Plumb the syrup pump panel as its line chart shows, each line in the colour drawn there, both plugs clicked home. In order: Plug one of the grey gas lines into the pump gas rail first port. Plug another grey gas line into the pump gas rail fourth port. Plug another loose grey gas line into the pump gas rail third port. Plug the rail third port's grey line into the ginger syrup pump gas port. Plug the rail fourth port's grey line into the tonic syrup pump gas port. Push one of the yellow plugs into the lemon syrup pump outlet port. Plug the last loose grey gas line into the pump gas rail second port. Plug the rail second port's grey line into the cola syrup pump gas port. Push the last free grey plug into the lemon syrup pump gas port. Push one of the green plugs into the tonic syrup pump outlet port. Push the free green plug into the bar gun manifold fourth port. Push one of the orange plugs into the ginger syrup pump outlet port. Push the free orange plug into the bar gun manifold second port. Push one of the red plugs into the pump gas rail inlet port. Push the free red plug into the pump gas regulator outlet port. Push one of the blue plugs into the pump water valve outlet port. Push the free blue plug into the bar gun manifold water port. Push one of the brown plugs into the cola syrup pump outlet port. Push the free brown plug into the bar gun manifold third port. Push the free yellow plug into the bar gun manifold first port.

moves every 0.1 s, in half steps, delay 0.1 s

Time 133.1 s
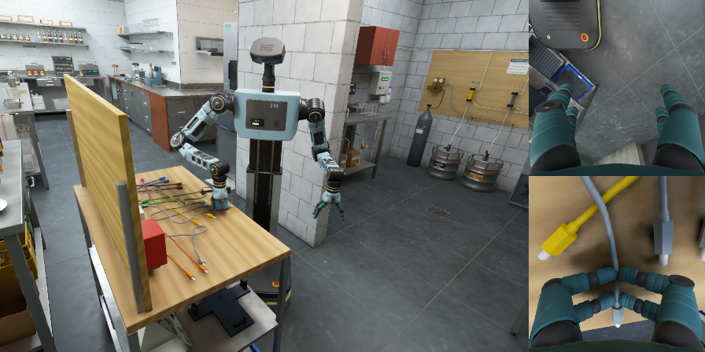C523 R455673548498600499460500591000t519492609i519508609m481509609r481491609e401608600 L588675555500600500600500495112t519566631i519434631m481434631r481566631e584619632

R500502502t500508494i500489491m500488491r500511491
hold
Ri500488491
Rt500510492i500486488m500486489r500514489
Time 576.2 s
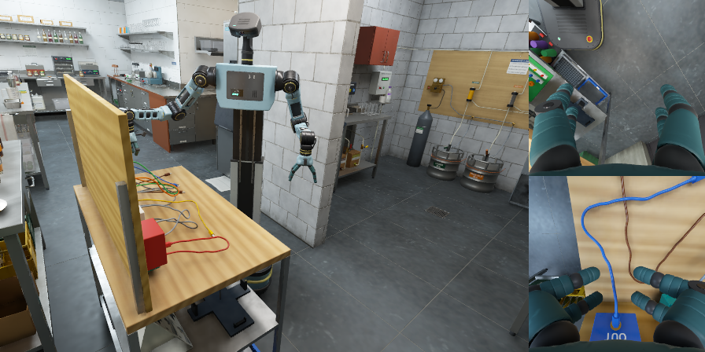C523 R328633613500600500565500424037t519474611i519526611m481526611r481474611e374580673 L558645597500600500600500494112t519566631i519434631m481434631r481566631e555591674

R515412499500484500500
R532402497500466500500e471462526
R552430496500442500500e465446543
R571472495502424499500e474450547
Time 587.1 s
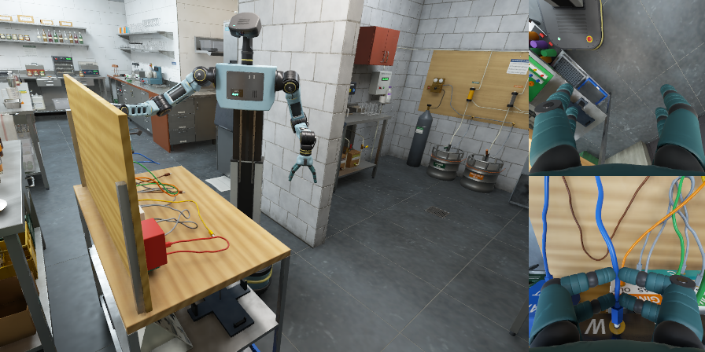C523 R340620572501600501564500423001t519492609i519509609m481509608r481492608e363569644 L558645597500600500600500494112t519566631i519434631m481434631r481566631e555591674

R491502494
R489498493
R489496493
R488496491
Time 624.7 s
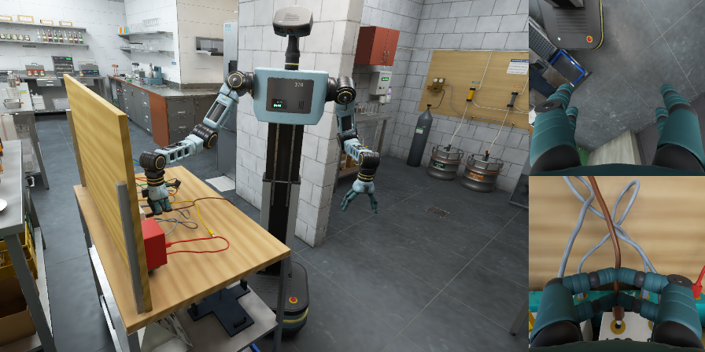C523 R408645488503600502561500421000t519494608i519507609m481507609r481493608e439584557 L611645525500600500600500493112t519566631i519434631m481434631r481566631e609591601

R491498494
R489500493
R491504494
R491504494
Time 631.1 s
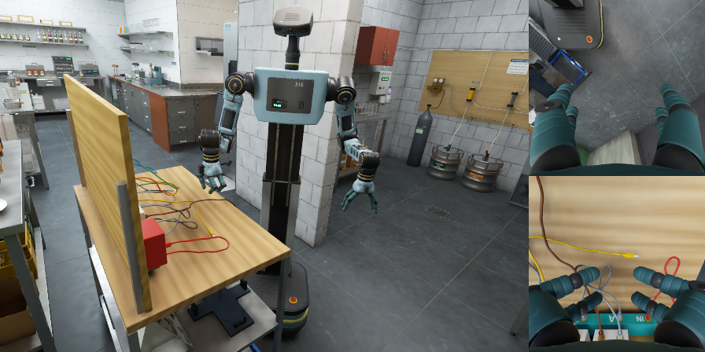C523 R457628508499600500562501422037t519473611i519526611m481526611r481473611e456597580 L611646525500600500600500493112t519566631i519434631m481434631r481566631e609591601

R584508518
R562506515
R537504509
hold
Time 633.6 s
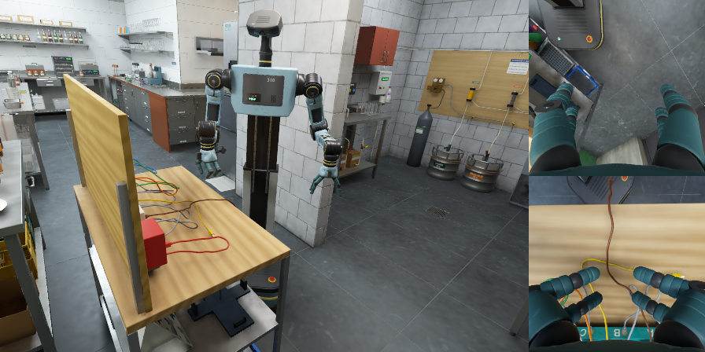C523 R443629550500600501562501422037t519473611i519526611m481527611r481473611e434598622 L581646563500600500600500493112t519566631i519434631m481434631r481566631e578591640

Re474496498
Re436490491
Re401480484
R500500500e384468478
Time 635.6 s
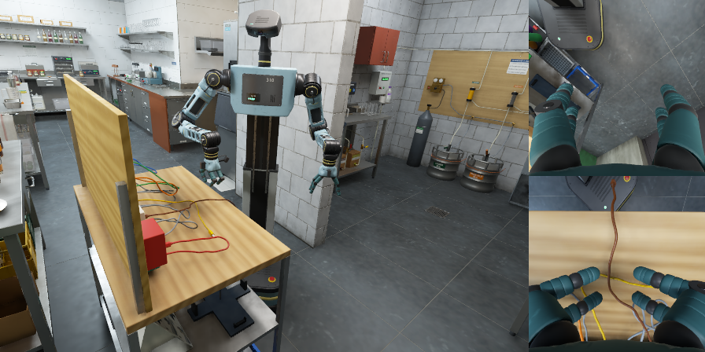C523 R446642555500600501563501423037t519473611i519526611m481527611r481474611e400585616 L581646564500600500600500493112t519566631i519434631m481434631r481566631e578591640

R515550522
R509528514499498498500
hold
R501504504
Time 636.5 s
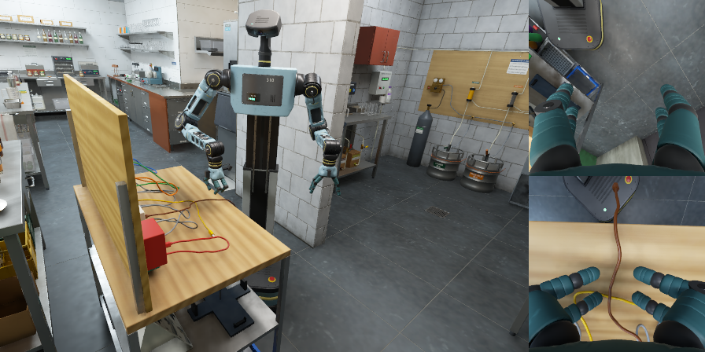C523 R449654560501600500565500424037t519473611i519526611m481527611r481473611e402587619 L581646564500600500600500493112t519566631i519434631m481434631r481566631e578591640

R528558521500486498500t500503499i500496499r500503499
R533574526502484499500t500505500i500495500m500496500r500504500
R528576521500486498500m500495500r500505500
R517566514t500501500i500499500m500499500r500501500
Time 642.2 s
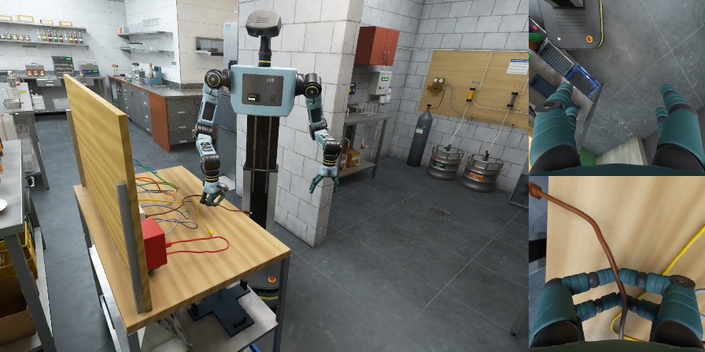C523 R449665541502600500445502417000t519494607i519508607m481504609r481495609e425596613 L581646564500600500600500493112t519566631i519434631m481434631r481566631e578591640

R500522502
hold
hold
hold
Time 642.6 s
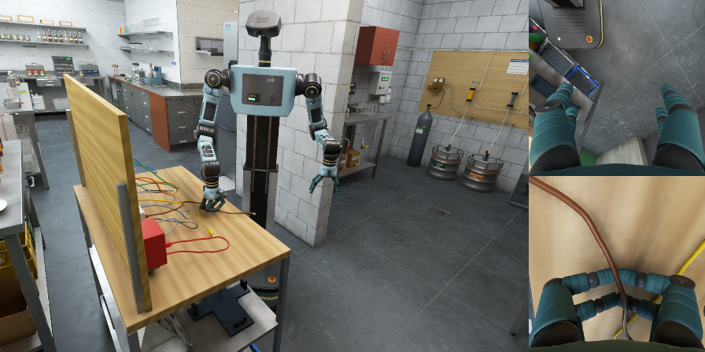C523 R449670541502600499442501419000t519494608i519508607m481504609r481495609e427596612 L581646564500600500600500493112t519566631i519434631m481434631r481566631e578591640

hold
hold
hold
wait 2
R492490508500516500500
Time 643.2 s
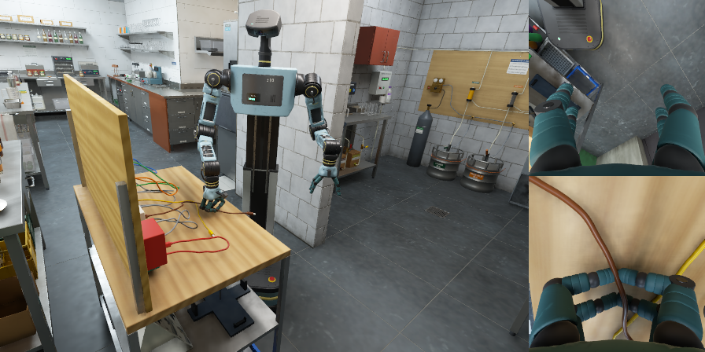C523 R449670541502600499442500418000t519494607i519508607m481504609r481495609e427596612 L581646564500600500600500493112t519566631i519434631m481434631r481566631e578591640

R484480517500534500500
R470468530500560500500
R459466544500578500500
R444478561500590502500
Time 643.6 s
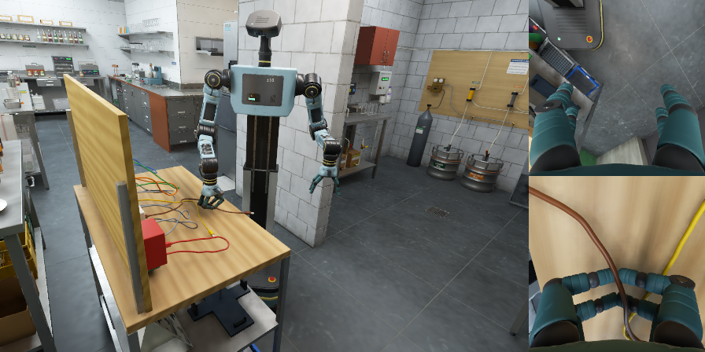C523 R446667543502600499426500433000t519494607i519508607m481504609r481495609e427597616 L581646564500600500600500493112t519566631i519434631m481434631r481566631e578591640

R434498570501590502500
R444522563501570502500
R461538544502544500500
R480534524
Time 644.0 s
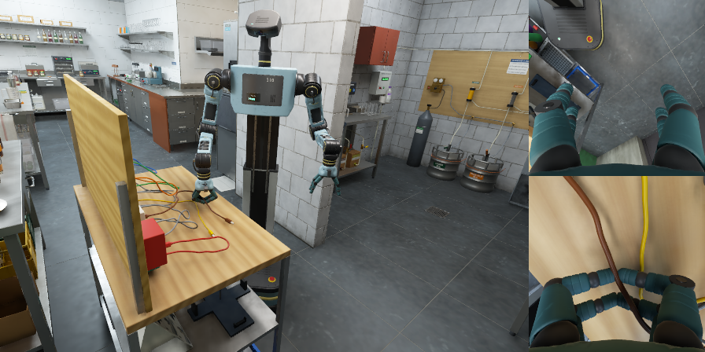C523 R437667553501600498404500473000t519494607i519507607m481504609r481495609e428597628 L581645564500600500600500494112t519566631i519434631m481434631r481566631e578591640

R491520510500508502500
hold
hold
hold
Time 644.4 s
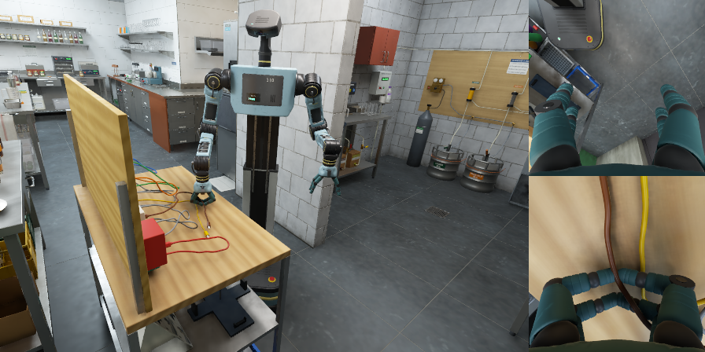C523 R435671555500600498402500479000t519494607i519507607m481504609r481495609e429597630 L581646564500600500600500493112t519566631i519434631m481434631r481566631e578591640

R516496510500486500500
R533494518500474500500
R544492523500462498500
R546492523500462498500
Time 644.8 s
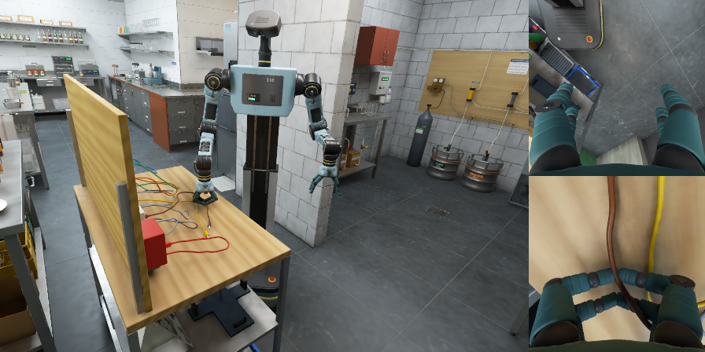C523 R437670556500600498404500473000t519494607i519507607m481504609r481495609e428597631 L581646564500600500600500493112t519566631i519434631m481434631r481566631e578591640

R533494518500472498500
R518498511500484500500
hold
R501500502
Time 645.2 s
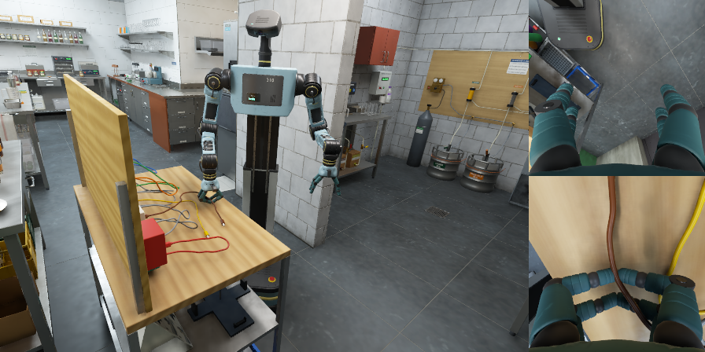C523 R443669559501600499410500456000t519494607i519507607m481504609r481495609e428597633 L581646564500600500600500493112t519566631i519434631m481434631r481566631e578591640

hold
hold
hold
hold
R500488502t500511493i500482487m500482484r500518484e492496500
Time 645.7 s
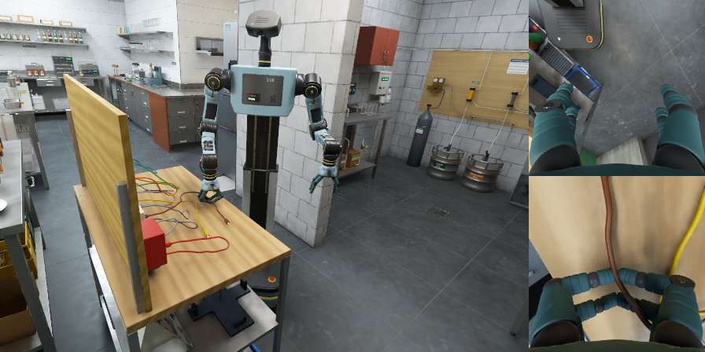C523 R443669559501600499410500455000t519494607i519507607m481504609r481495609e428597633 L581646564500600500600500493112t519566631i519434631m481434631r481566631e578591640

R500478502t500497509i500497507m500497505r500502505
R500478502t500476520i500519519m500523518r500477518
R498486501t500468518i500534519m500533517r500467517
Rt500469511i500536514m500542513r500465513
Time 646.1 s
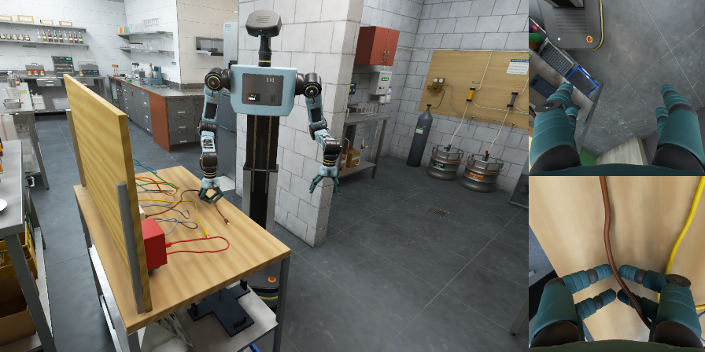C523 R443667559501600498410500455006t519488618i519510616m481508616r481491616e427596633 L581646564500600500600500493112t519566631i519434631m481434631r481566631e578591640

R500496500t500482504i500523506m500536505
R500496500i500510501m500527500r500489502
Rt500498500i500502500m500516498
R500496502m500507499
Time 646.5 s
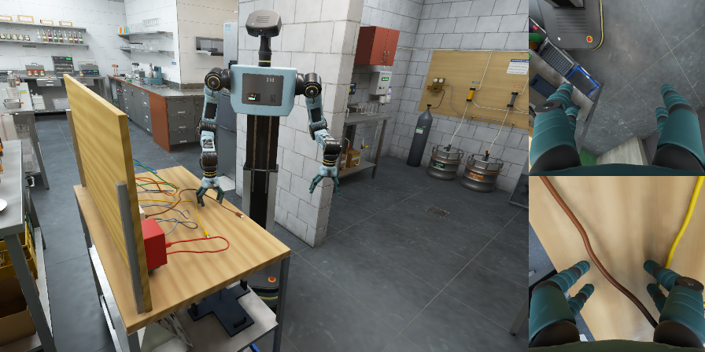C523 R443666559501600499410500456070t519457630i519543629m481552629r481458629e426596633 L581646564500600500600500493112t519566631i519434631m481434631r481566631e578591640

R500496502m500501500
R500496502m500496501
Rm500492501
R500496502m500490501
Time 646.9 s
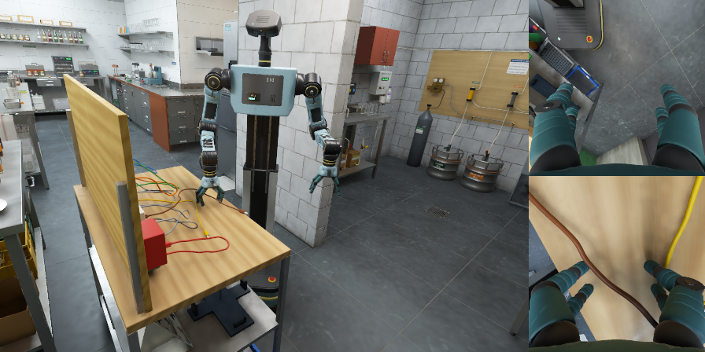C523 R443665559501600499410500456070t519457629i519543629m481557629r481458629e426596633 L581646564500600500600500493112t519566631i519434631m481434631r481566631e578591640

Rm500490500
R500496502m500491500
R500496502m500492500
R500496502m500494500
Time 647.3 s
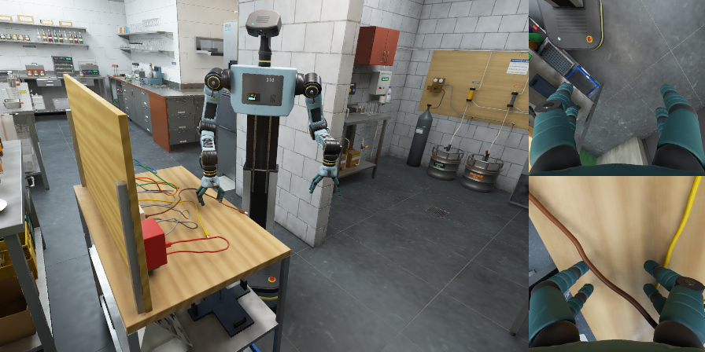C523 R443665559501600499410500456070t519457629i519543629m481546629r481458629e426596633 L581646564500600500600500493112t519566631i519434631m481434631r481566631e578591640

R500496502m500496500
R500496502m500497500
R500494502
R500484502m500499500
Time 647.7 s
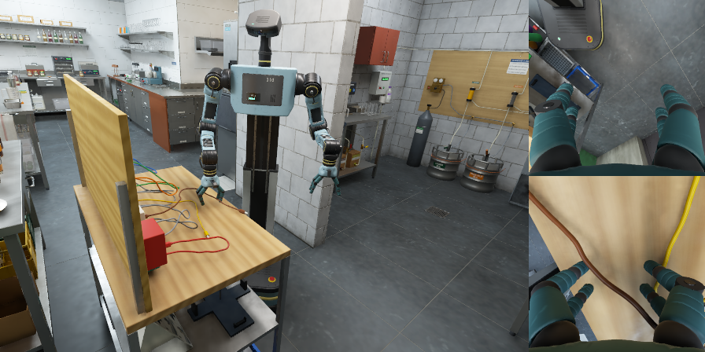C523 R443664559501600499410500456070t519457629i519543629m481541629r481458629e426596633 L581646564500600500600500493112t519566631i519434631m481434631r481566631e578591640

R500474502m500501500
R500458500
R500450502
R500458502m500502500
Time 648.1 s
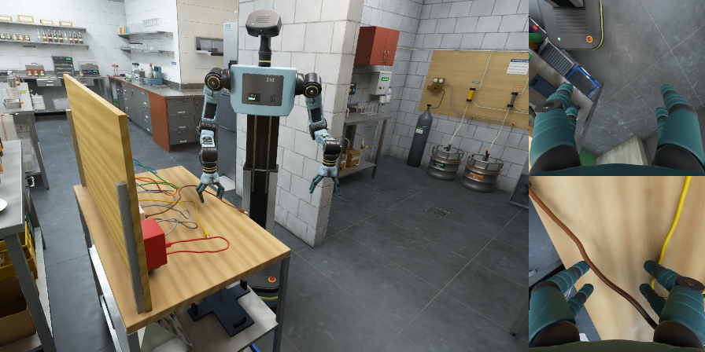C523 R443660559501600498410500456070t519457629i519543629m481541629r481458629e426596634 L581646564500600500600500493112t519566631i519434631m481434631r481566631e578591640

hold
hold
Rm500502500
hold
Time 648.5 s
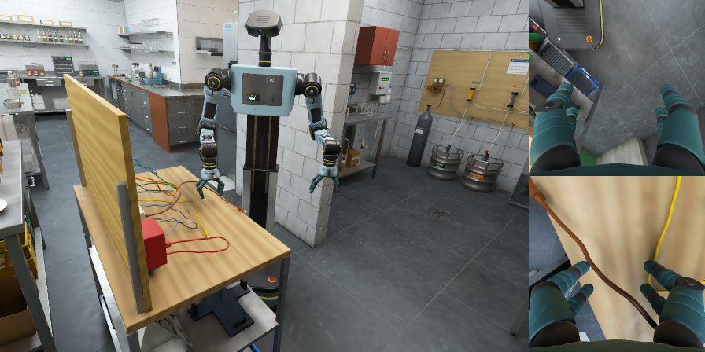C523 R443655559501600499410500456070t519457629i519543629m481542629r481458629e425596634 L581646564500600500600500493112t519566631i519434631m481434631r481566631e578591640

hold
R506506483500508500500
R513512462500518500500
R525520432502528500500
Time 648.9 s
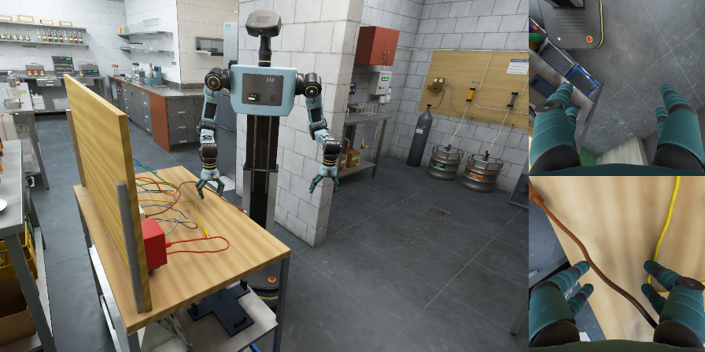C523 R443656558501600499410500457070t519457629i519543629m481544629r481458629e426596634 L581645564500600500600500493112t519566631i519434631m481434631r481566631e578591640

R536524410502530500500
R551526399502524500500m500500501
R560526397
R566524399m500499500
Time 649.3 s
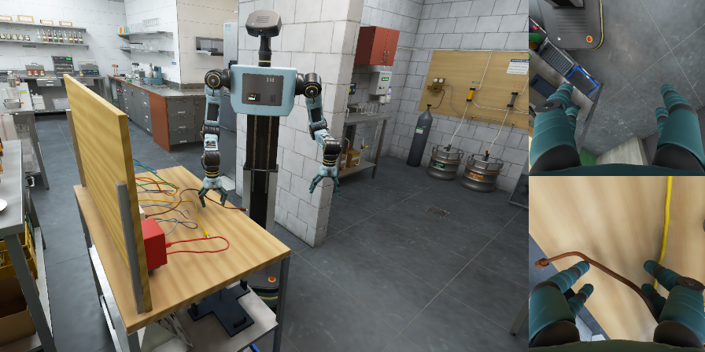C523 R450660544500600501404501472070t519457629i519543629m481544630r481458629e434598620 L581646564500600500600500493112t519566631i519434631m481434631r481566631e578591640

R567520403
R559516418
R548512438498498500500
R530506462
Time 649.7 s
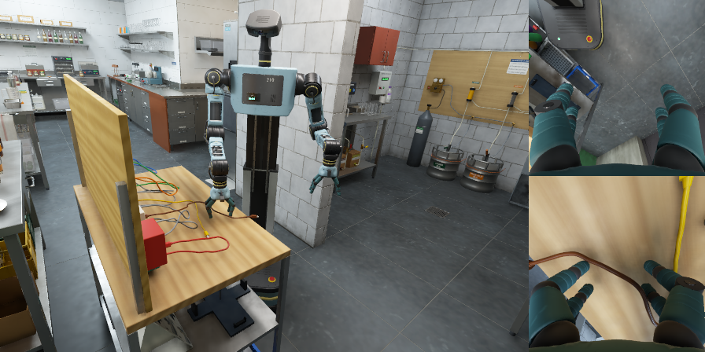C523 R459664529500600501404500473070t519457629i519543629m481543629r481458629e442595602 L581646564500600500600500493112t519566631i519434631m481434631r481566631e578591640

hold
hold
hold
hold
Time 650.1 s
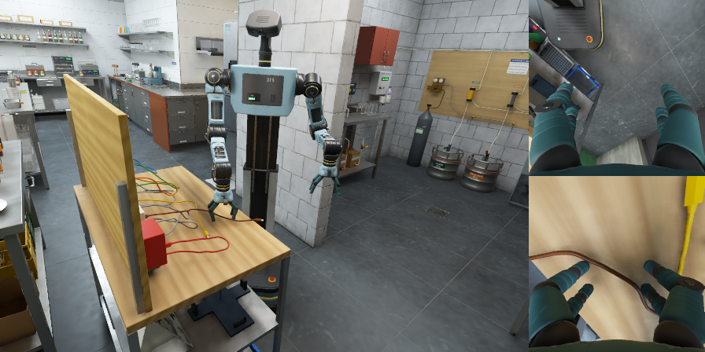C523 R463665524500600501404500472070t519457629i519543629m481543629r481458629e445593597 L581646564500600500600500493112t519566631i519434631m481434631r481566631e578590640

hold
R500500502498484500500
R501500502498468500500
R501498502500448500500
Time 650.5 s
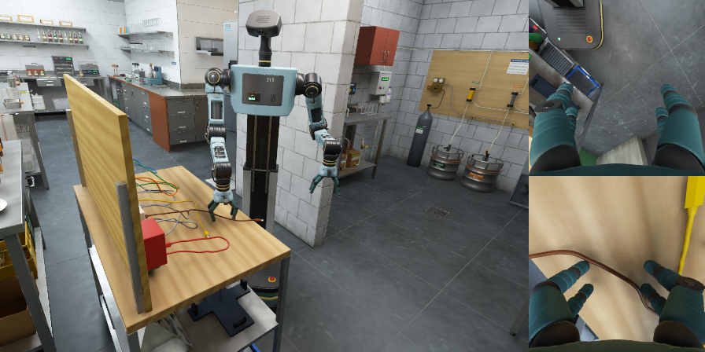C523 R463665524500600500405500468070t519457629i519543629m481543629r481458629e445593597 L581646564500600500600500493112t519566631i519434631m481434631r481566631e578591640

R503496503500436500500
R505482503500428500500
R510464502500428500500e473498493
R516432502500436500500
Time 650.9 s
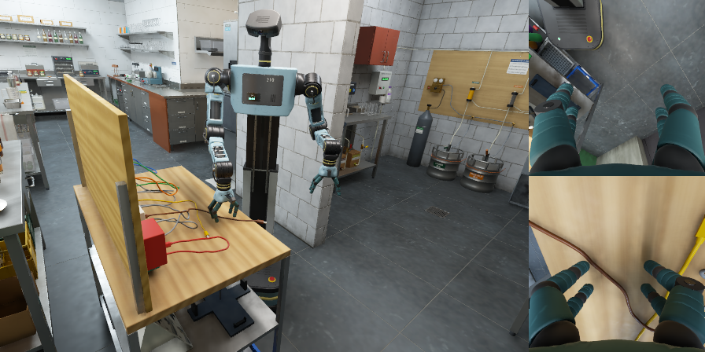C523 R464663525500600500423500437070t519457629i519543629m481543629r481458629e442593596 L581646564500600500600500493112t519566631i519434631m481434631r481566631e578591640

R524406502500448500500
R524400502500462498500
R520412501502476499500
R512442501502488499500
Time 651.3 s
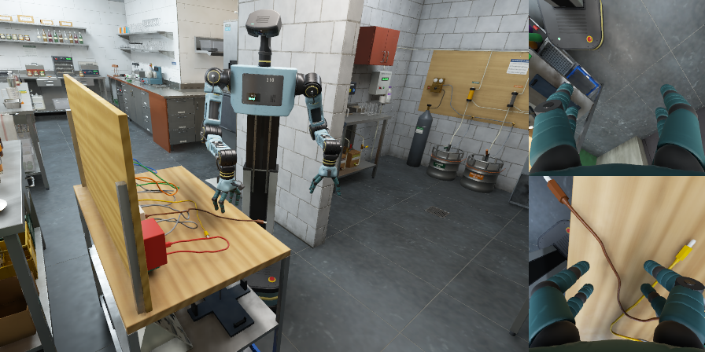C523 R467651524500600499443499418070t519457629i519543629m481543629r481458629e439593596 L581646564500600500600500493112t519566631i519434631m481434631r481566631e578591640

R506470501
hold
R500496502500500500500
hold
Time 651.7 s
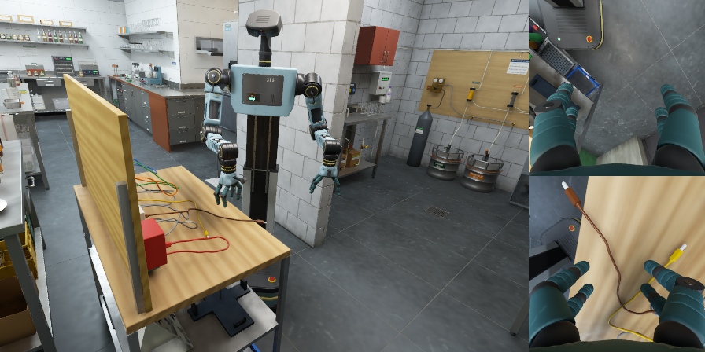C523 R469644524500600500447500415070t519457629i519543629m481543629r481458629e439592595 L581646564500600500600500493112t519566631i519434631m481434631r481566631e578591640

hold
R499496506500484500500t500509491i500486484m500486484r500514484
R500494510500468500500t500515483i500485483m500485483r500514483
R498490516500444500500t500513485i500488485m500488485r500512485
R499486520500426500500t500505494i500499497m500500497r500500497
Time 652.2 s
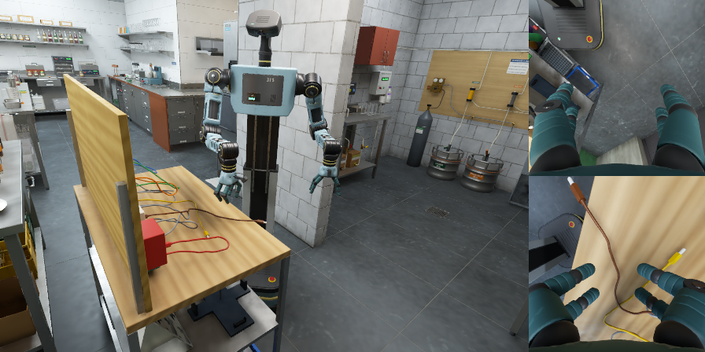C523 R469643525500600500454500411050t519466621i519532620m481532620r481468620e438592595 L581646564500600500600500493112t519566631i519434631m481434631r481566631e578591640

R498484524500414500500t500504498i500492496m500492496r500508496
R500482525500408500500t500502497i500498497m500498497r500502497
R500482525502406500500t500506496i500490495m500490495r500510495
R500482525502406500500t500513492i500481488m500481488r500519488
